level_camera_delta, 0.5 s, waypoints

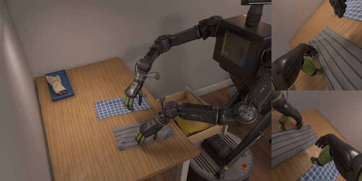R -29 797 914, 4 100 -8, -69 -3 -73, 48, tips 14 15 124, 21 78 126, 4 78 125, -13 79 122, -27 81 109. L 27 868 745, -1 100 3, 99 1 15, 60, tips 15 -9 124, 21 -84 125, 4 -84 125, -12 -84 122, -27 -87 109. Base. Camera 1672, -2 60 80, 100 4 0

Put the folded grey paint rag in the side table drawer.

R501500500t500500500i500500500m500500500r500500500l500500500 L500515500500500500499t500500500i500500500m500500500r500500500l500500500 B500500500
